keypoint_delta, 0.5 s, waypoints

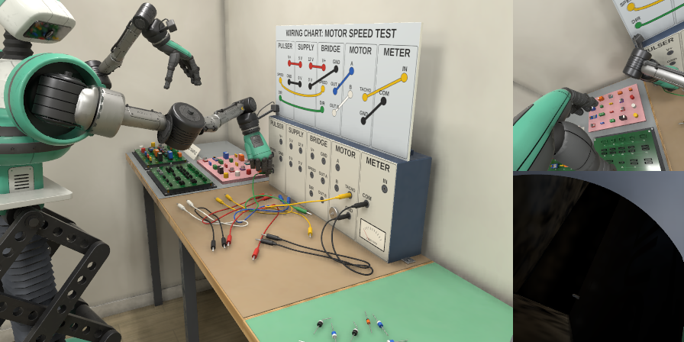R 25 446 1375, 8 91 40, 36 35 -87, 1, tips 14 36 124, 16 59 126, 7 45 63, -10 43 56, -22 42 51. L -230 157 1366, 0 100 0, -70 0 -71, 96, tips 15 12 123, 21 -106 124, 4 -106 125, -13 -107 122, -28 -104 102. Base. Camera 510, 0 31 95, 100 1 0

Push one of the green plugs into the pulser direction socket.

R488503490488496508497500502t500499500i500501499m500500500r499499500l500499501 L501500500 B500500500
